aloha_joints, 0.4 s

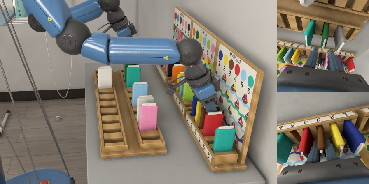R joints 16 30 63 7 -69 -17, 684 -364 925, 42 0 -91, 1 100 0, 20. L joints -29 6 109 -12 -92 26, 505 33 983, 42 0 -91, 1 100 0, 33. Torso joints 782. Base. Camera 311 -1162 1412, 16 88 -44, 99 -16 3
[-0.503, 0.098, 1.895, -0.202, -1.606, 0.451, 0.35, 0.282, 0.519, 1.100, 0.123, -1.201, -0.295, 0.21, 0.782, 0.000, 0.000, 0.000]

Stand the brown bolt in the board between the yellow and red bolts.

[-0.503, 0.099, 1.895, -0.202, -1.606, 0.451, 0.35, 0.282, 0.520, 1.092, 0.123, -1.196, -0.295, 0.37, 0.782, 0.000, 0.000, 0.000]
